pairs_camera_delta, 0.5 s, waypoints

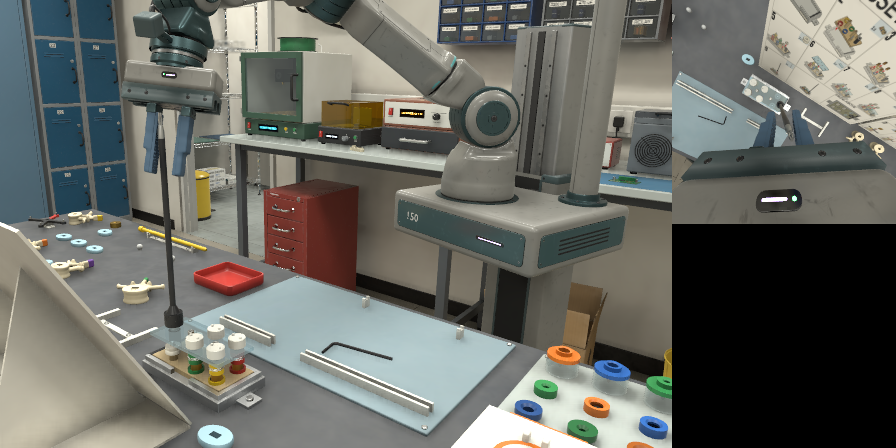R -213 -73 677, -12 99 0, -99 -12 1, 24. Camera 385, 2 -96 -27

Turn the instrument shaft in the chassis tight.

position x=-1 y=+0 z=+1 rotation rx=+16.6 ry=-12.0 rz=-7.4
